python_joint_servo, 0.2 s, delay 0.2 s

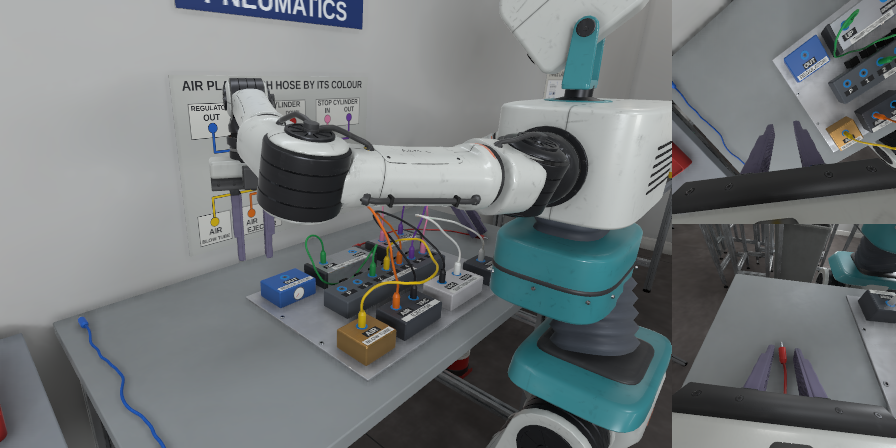R joints 86 40 -115 57 -63 109 19, 386 -363 16, -71 6 -71, 9 100 0, 36. L joints 108 75 -95 101 -83 101 -1, 419 421 171, 0 0 -100, -46 -89 0, 36. Torso joints 373. Base. Camera -167 799 462, 67 -66 -33, -70 -71 1
right.servo_j([1.506, 0.706, -2.000, 0.997, -1.094, 1.899, 0.327])
right.gripper.move(0.036)
left.servo_j([1.884, 1.301, -1.666, 1.761, -1.453, 1.762, -0.015])
left.gripper.move(0.036)
torso.move(0.373)
base.move(0.000, 0.000, 0.000)

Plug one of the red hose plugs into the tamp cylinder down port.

right.servo_j([1.498, 0.703, -2.001, 0.992, -1.096, 1.892, 0.323])
right.gripper.move(0.000)
